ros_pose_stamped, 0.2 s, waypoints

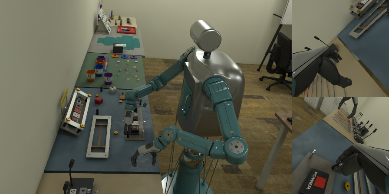R 446 22 52, -1 -1 -100, 26 96 -1, 11, tips 15 33 125, 21 59 125, 4 59 125. L 381 359 122, 0 0 -100, -100 1 0, 73, tips 15 -3 124, 21 -91 126, 4 -91 125. Base. Camera 530 1299 1023, -11 -87 -49, -99 8 9
right_pose: {position: {x: 0.4463, y: 0.0223, z: 0.0520}, orientation: {x: -0.133, y: -0.991, z: 0.004, w: 0.006}}
right_gripper: {position: 0.0114}
right_thumb: {thumb_x: 0.0149, thumb_y: 0.0326, thumb_z: 0.1248}
right_index: {index_x: 0.0209, index_y: 0.0590, index_z: 0.1255}
right_middle: {middle_x: 0.0037, middle_y: 0.0590, middle_z: 0.1253}
left_pose: {position: {x: 0.3813, y: 0.3587, z: 0.1219}, orientation: {x: 0.703, y: -0.711, z: 0.001, w: 0.001}}
left_gripper: {position: 0.0728}
left_thumb: {thumb_x: 0.0154, thumb_y: -0.0028, thumb_z: 0.1241}
left_index: {index_x: 0.0211, index_y: -0.0905, index_z: 0.1257}
left_middle: {middle_x: 0.0042, middle_y: -0.0907, middle_z: 0.1253}
base: {forward: 0.0000, left: 0.0000, turn_left: 0.000}

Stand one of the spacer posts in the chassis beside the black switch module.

right_pose: {position: {x: 0.4463, y: 0.0224, z: 0.0730}, orientation: {x: -0.133, y: -0.991, z: 0.003, w: 0.007}}
right_gripper: {position: 0.0225}
right_thumb: {thumb_x: 0.0149, thumb_y: 0.0256, thumb_z: 0.1248}
right_index: {index_x: 0.0209, index_y: 0.0670, index_z: 0.1255}
right_middle: {middle_x: 0.0037, middle_y: 0.0680, middle_z: 0.1253}
left_thumb: {thumb_x: 0.0155, thumb_y: -0.0025, thumb_z: 0.1241}
left_index: {index_x: 0.0211, index_y: -0.0907, index_z: 0.1257}
left_middle: {middle_x: 0.0042, middle_y: -0.0903, middle_z: 0.1253}
base: {forward: 0.0001, left: 0.0000, turn_left: 0.000}
